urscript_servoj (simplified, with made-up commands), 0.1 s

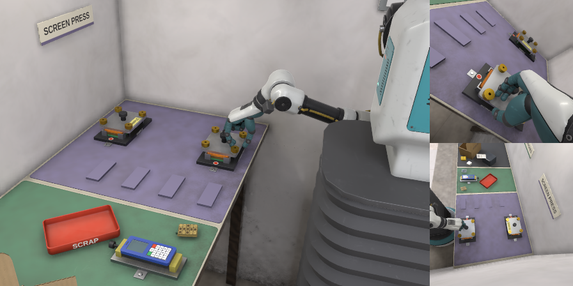R joints -12 23 124 15 -73 13, 381 -301 57, 0 0 -100, 100 -1 0, 22, tips 15 27 124, 24 65 125, 7 63 125, -10 40 66, -22 39 60. Torso joints 406. Base. Camera 197 781 687, 20 -84 -50, -97 -25 4
servoj([-0.2084, 0.3986, 2.1624, 0.2629, -1.2695, 0.2332])
rq_move(197)
set_thumb([0.015, 0.027, 0.124])
set_index([0.024, 0.065, 0.125])
set_middle([0.007, 0.063, 0.125])
set_ring([-0.010, 0.040, 0.066])
set_little([-0.022, 0.039, 0.060])
set_torso([0.406])
set_base([0.000, 0.000, 0.0000])

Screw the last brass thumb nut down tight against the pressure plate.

servoj([-0.2059, 0.4013, 2.1584, 0.2646, -1.2683, 0.2365])
rq_move(189)
set_thumb([0.015, 0.026, 0.124])
set_index([0.024, 0.067, 0.126])
set_middle([0.006, 0.068, 0.125])
set_ring([-0.010, 0.040, 0.067])
set_little([-0.021, 0.039, 0.059])
set_base([0.000, 0.000, 0.0005])
